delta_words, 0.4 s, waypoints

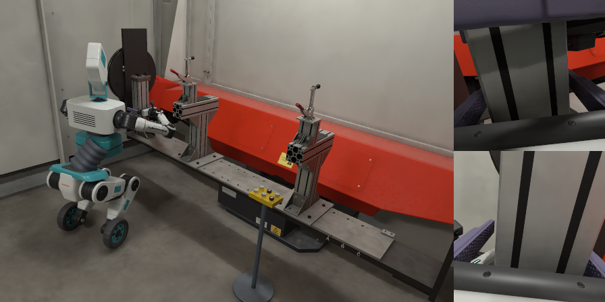R -662 820 2575, -84 -1 55, 55 0 84, 128. L -578 912 2574, 86 -2 51, 51 0 -86, 128. Base. Camera 1043, 3 41 91, 100 -7 0

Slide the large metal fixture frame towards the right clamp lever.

R left 26 up 7 near 27 tipaway 2 ccw 5 tipright 1 L right 10 up 7 near 34 tipaway 2 cw 4 B500500500
